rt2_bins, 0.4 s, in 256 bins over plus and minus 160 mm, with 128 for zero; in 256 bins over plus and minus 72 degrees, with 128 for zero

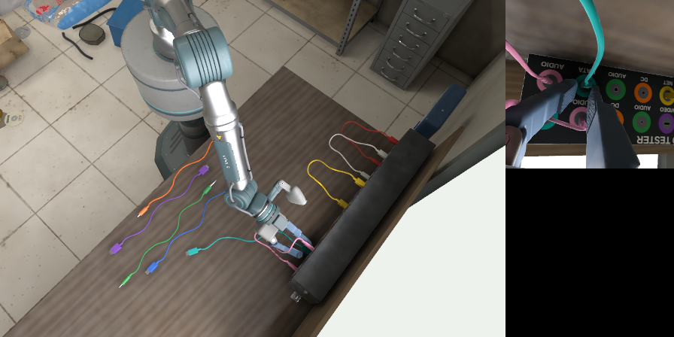R 712 -371 61, 90 -6 -43, 13 98 15, 22. Base. Camera 658 -609 1067, -18 34 -92, 87 50 1

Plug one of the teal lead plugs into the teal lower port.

0 89 137 140 128 128 128 191 128 128 128
